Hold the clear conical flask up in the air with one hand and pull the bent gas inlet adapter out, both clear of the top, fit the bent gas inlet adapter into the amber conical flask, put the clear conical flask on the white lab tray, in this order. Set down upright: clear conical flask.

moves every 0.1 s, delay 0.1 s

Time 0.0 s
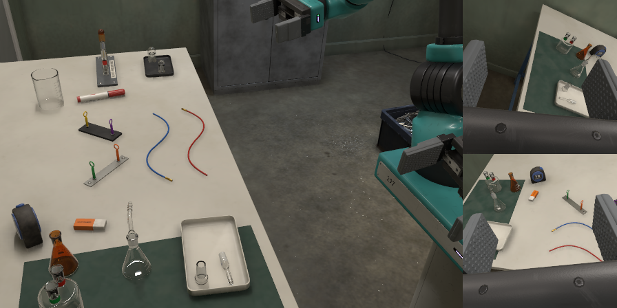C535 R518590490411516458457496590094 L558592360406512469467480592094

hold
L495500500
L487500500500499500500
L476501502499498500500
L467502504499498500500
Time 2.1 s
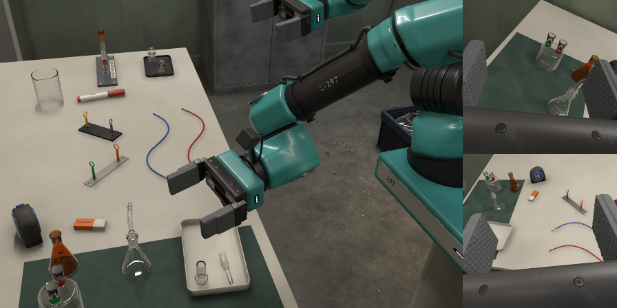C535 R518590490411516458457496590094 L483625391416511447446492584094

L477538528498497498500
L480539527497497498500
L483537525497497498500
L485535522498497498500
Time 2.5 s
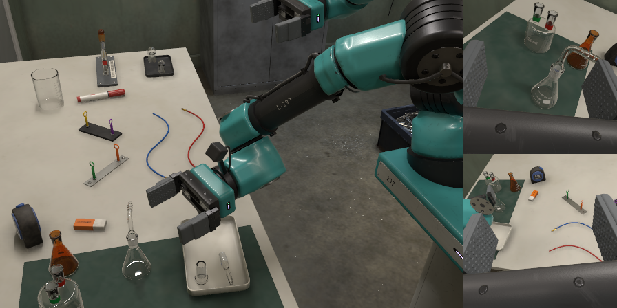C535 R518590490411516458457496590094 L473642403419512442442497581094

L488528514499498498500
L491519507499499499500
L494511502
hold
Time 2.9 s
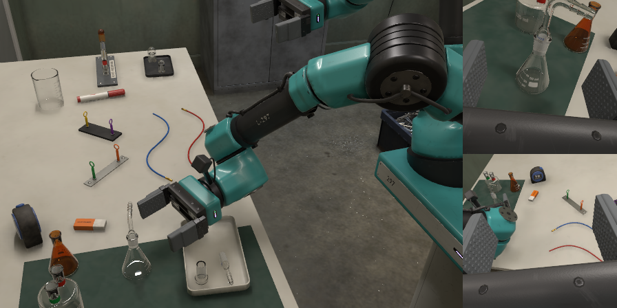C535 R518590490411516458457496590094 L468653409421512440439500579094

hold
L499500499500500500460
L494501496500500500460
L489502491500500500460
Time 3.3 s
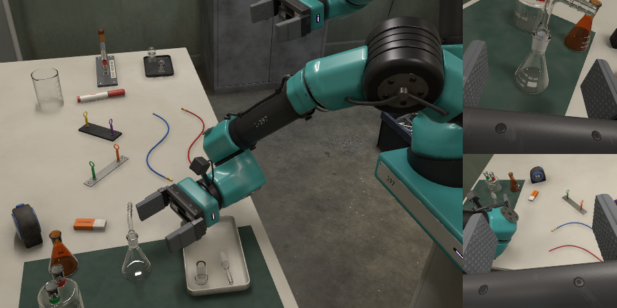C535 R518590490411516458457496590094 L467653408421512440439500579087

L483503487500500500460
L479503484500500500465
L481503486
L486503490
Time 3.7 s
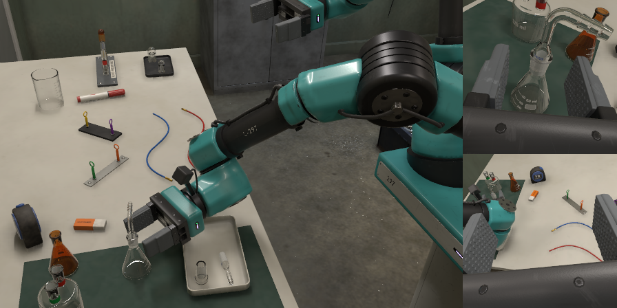C535 R518590490411516458457496590094 L460654402421512439439500579051

L493501496
hold
hold
hold
R500500500500500500460 L501500500500500500461
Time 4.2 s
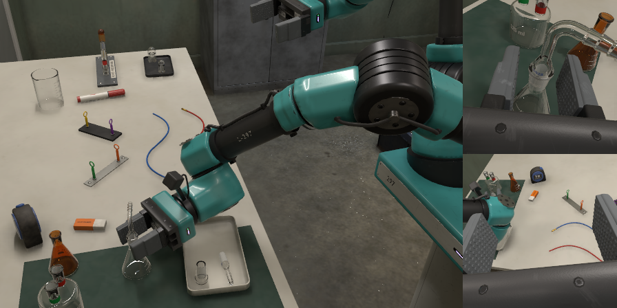C535 R518590490411516458457496590094 L457655401421512439439500579039

R500500500500500500460
R500500500500500500460 L500500499
R500500500500500500460
R500500500500500500462
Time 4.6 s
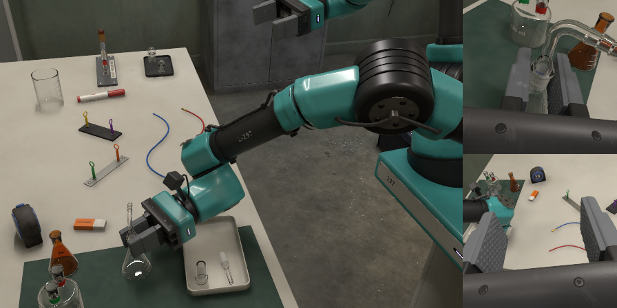C535 R518590490411516458457496590067 L457655400421512440439500579019

hold
hold
hold
hold
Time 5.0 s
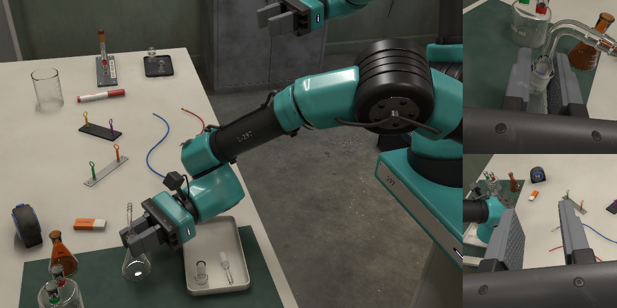C535 R518590490411516458457496590034 L457655400421512440439500579019

hold
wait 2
R497499497500499500500
R492498491500498499500
R485498482501496497500
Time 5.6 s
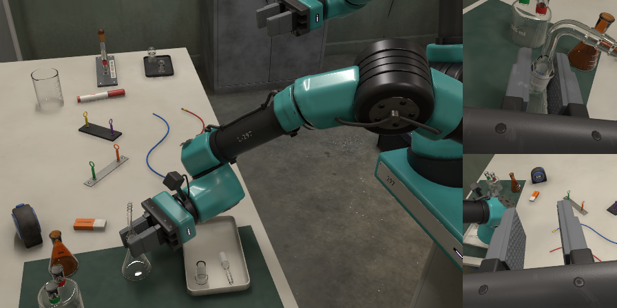C535 R517590489411517457456496590034 L457655400421512439439500579019

R478497474502494496500
R472497467502492495500 L500496500
R469497462503491495500 L500490500
R468498459503491495500 L500483500500502500500
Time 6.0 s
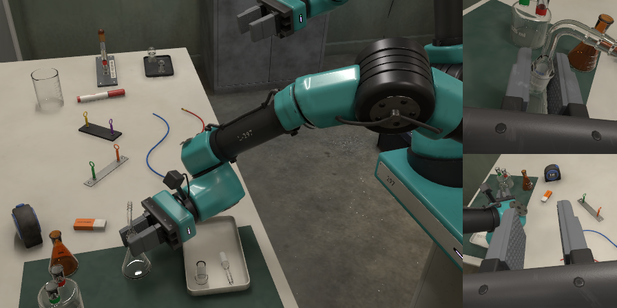C535 R506589477417524449447497585034 L457654400421512439439500579019

R468500457503490494500 L499478501500506500500
R468503457504490494500 L499478501500510500500
R468505457505491494500 L499480501500514500500
R470506457505491494500 L499484501500516500500
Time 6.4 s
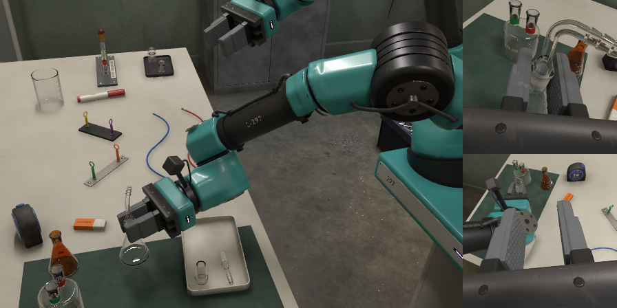C535 R492589458428534440435497576034 L457645401415512449448500586019

R471508457505491493500 L499487501500517500500
R472511456506492493500 L499489502500517500500
R474513458506492494500 L499489502500516500500
R476515459507493494500 L500489502500516500500
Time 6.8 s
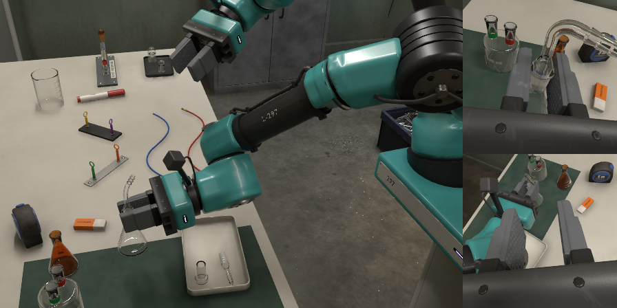C535 R479593439440546434425498566034 L456639401405512471471500596019

R476519457507493494500 L500489501500516500500
R477521458507493494500 L500489501500515500500
R477524459508493494500 L500491502500514500500
R480526461508494494500 L501492501500511500500
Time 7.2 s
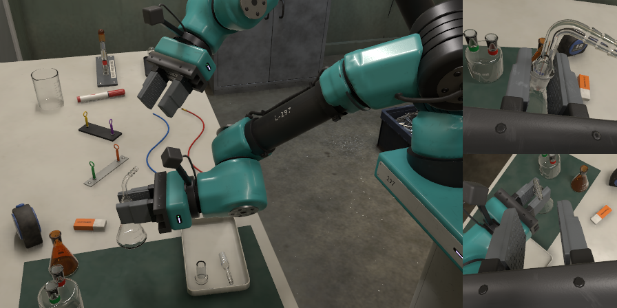C535 R469602421453558434418499558034 L456634402401512494494500600019

R483526466507495495500 L500496500500507500500
R487521474505497497500 L500497501500504500500
R491517482503498498500 L500499501500502500500
R495509490501499499500
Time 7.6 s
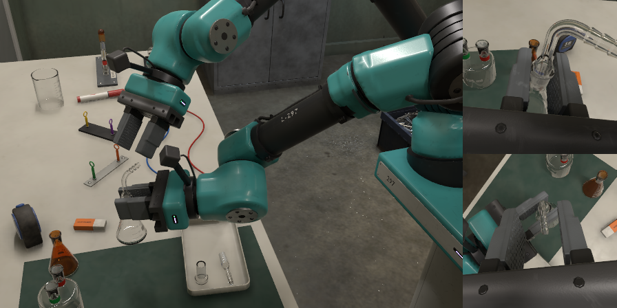C535 R462612407462568437415500552034 L456633403401513504504500600019

R498504496
L500499500
hold
hold
R497504496
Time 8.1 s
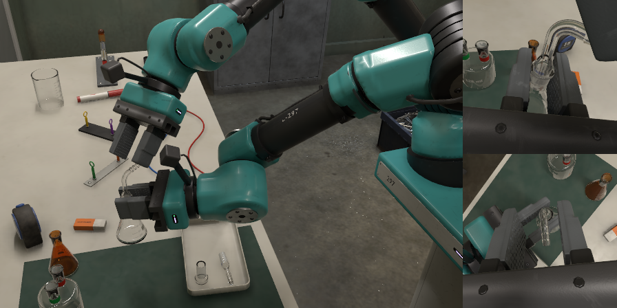C535 R461614405462568437414500552034 L456632403401513504504500600019

R494509492
R492515488
R491516486500499500500
R492515487
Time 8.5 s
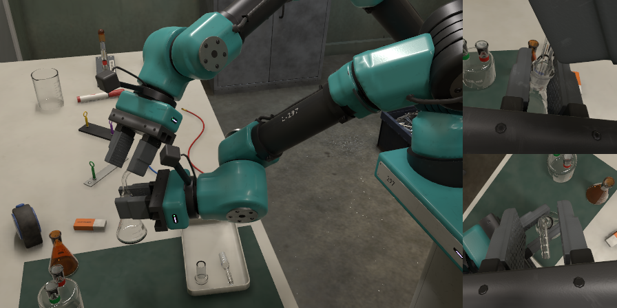C535 R459618402462568437414500552034 L456632403401513504504500600019

R494510491
R497505496
hold
hold
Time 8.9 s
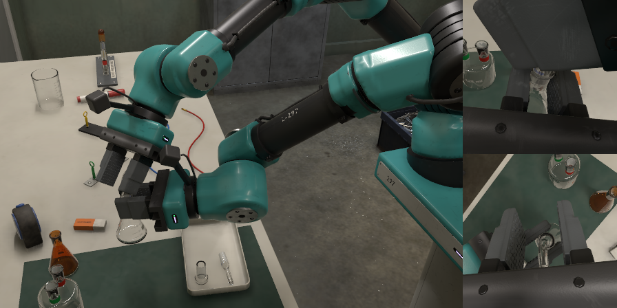C535 R456622398463568437414500551034 L456632403401513504504500600019

R500500500500500501466
hold
R500500500500500500500
hold
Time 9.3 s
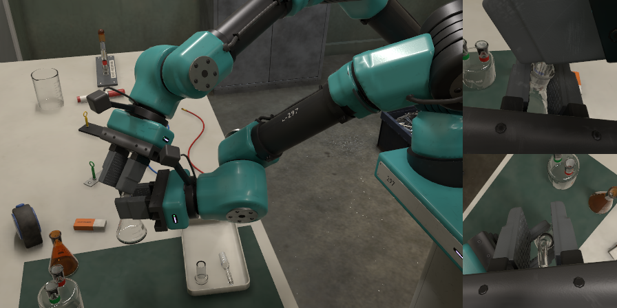C535 R456622398462568437414499551019 L456632403401513504504500600019

hold
hold
R500498500
R500494500
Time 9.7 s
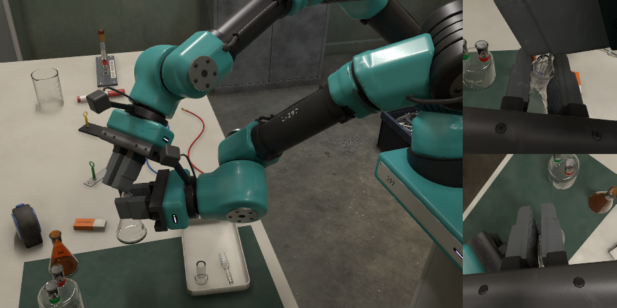C535 R456622398462568437414499551007 L456632403401513504504500600019

R500488500
R500482499
R500479499
R500481500
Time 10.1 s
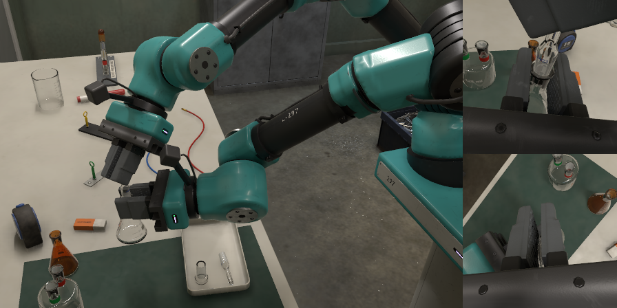C535 R456617398462568437414499551007 L456632403401513504504500600019

R500487500
hold
R500500500
hold
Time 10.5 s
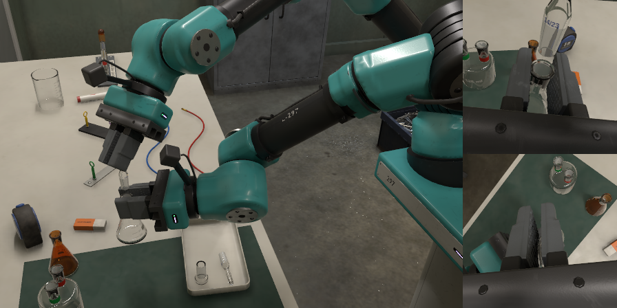C535 R456612398462568437414499551007 L456632403401513504504500600019

hold
R493501504500502500500 L505501503
R485503509500504500500 L512502506
R475506514500505500500 L520502511
R468509518499507500500 L526503515
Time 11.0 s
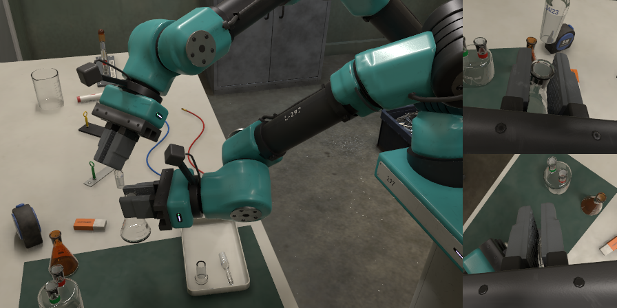C535 R453613400461568438415500553007 L459633404401513504504500600019

R467522520499508500500 L532505518
R470534517500507500500 L537506521
R478539513500505501500 L538508522
R485536509500504501500 L537509521
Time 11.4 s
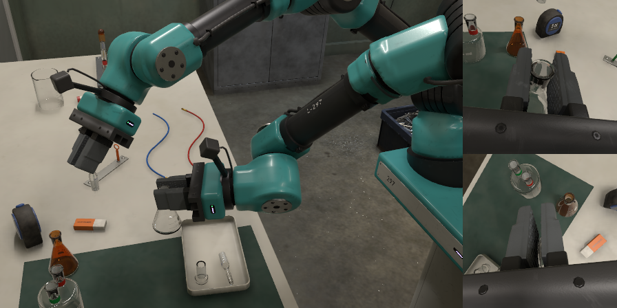C535 R439622408455568442421500562007 L473635412401513504504500600019

R491527505500503500500 L531513518
R495519503 L524515514
R497510502 L516514509
L510510506
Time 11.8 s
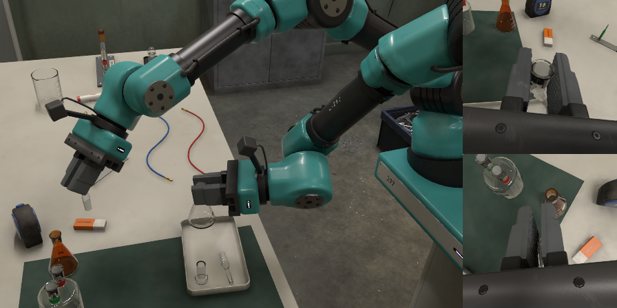C535 R435634410452568444424500565007 L487640420401513504504500600019

L505505503
hold
hold
R495500495
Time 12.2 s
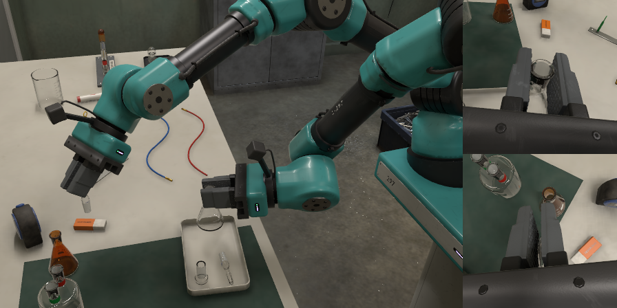C535 R434635410452568444424500565007 L489643421401513504504500600019

R489501490
R483502485
R480501483
R480502482
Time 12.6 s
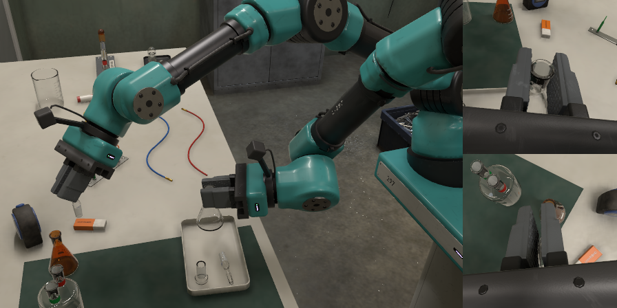C535 R430635407453568444424500565007 L489643421401513504504500600019

R481502484
R488504490
R495507496
R498507499
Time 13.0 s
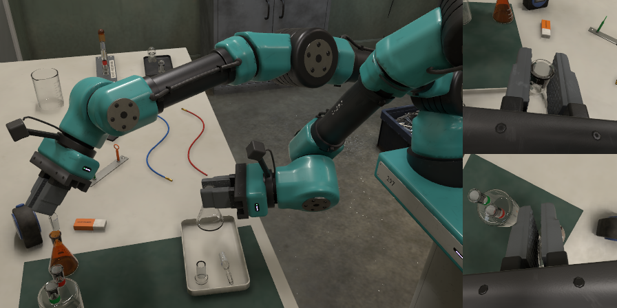C535 R423636400453568444424500565007 L489643421401513504504500600019

R499507500
R500506500
R500506500
R500503500
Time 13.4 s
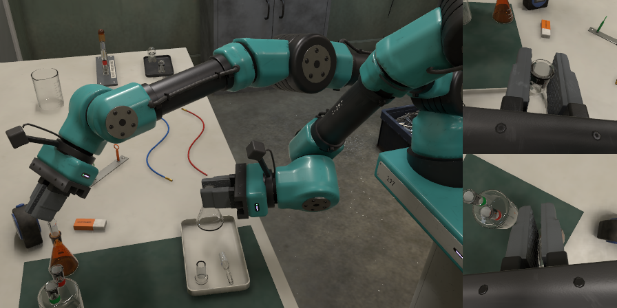C535 R422639400452568444424500565007 L489643421401513504504500600019

hold
hold
hold
R500505500
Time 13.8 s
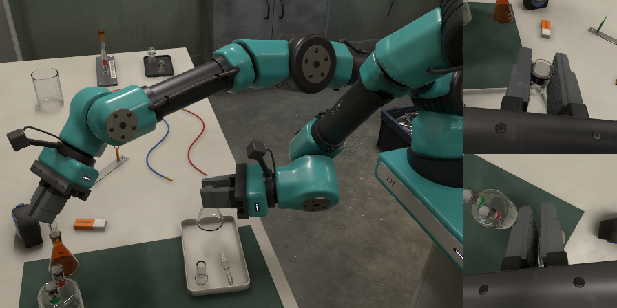C535 R422640400452568444424500565007 L489643421401513504504500600019

R500509500
R500511500
R500509500
R500508500
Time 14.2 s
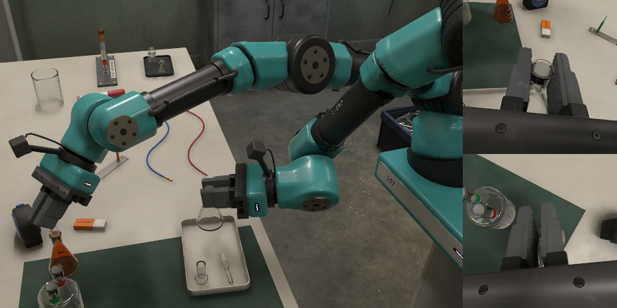C535 R422644400452568444424500565007 L489643421401513504504500600019

R500506500
R500509500
R500510500
R500511499
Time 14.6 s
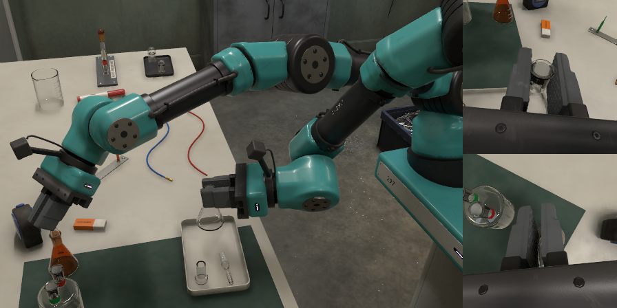C535 R422644400452567444424500565007 L489643421401513504504500600019

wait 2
R500506499
R500502499
R500498499
R500495500
R500495500
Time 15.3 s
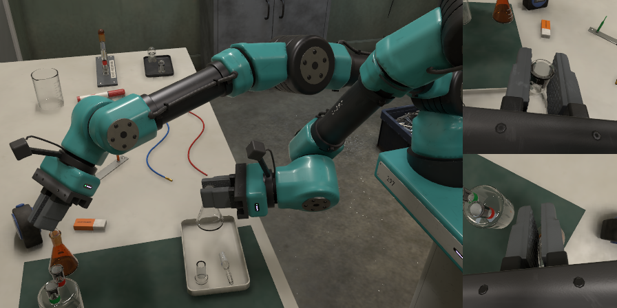C535 R422644400452568444424500565007 L489643421401513504504500600019

hold
hold
hold
R500502500
R500505500
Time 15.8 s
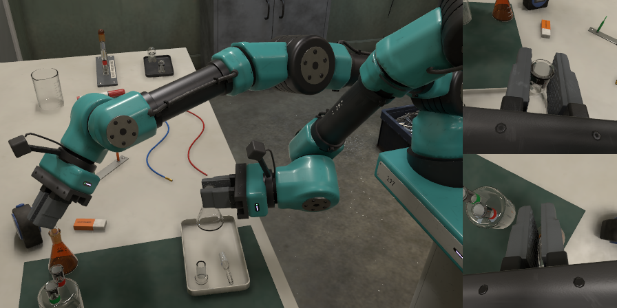C535 R422643400452568444424500565007 L489643421401513504504500600019

hold
hold
hold
R500500500500500500535
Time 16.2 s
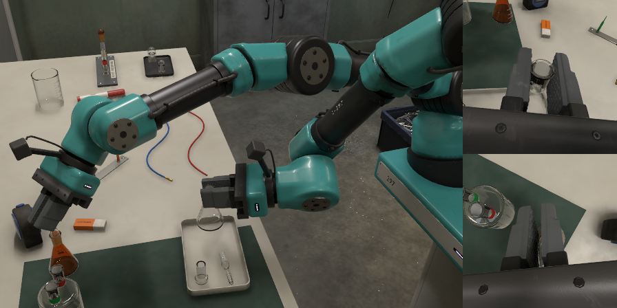C535 R422645400452568444424500565007 L489643421401513504504500600019

hold
hold
hold
hold
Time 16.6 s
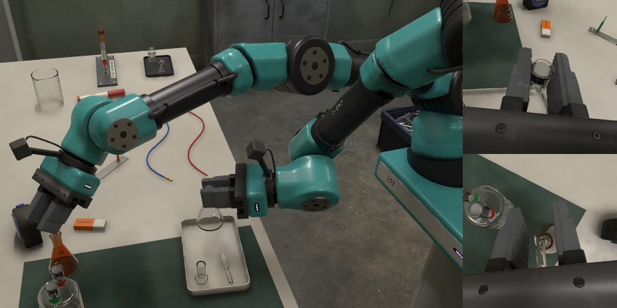C535 R422645400452568444424500565031 L489643421401513504504500600019

hold
hold
hold
R502496501
R504489504
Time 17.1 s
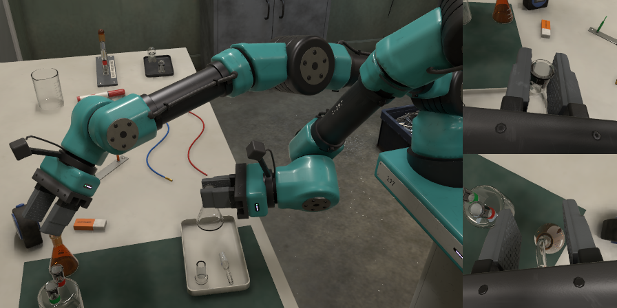C535 R422645400452568444424500565042 L489643421401513504504500600019

R507479508 L500503500
R510470513 L500508500
R513464516 L500514500
R515464518 L500519500
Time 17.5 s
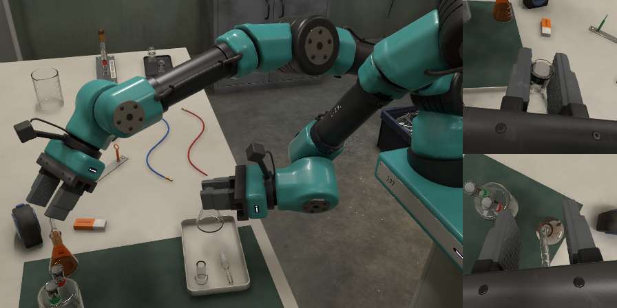C535 R425636403452568444424500565042 L489644421401513504504500600019

R513471515 L500520500
R510479511 L501516500
R506489506 L500511500
R502494503 L500507500
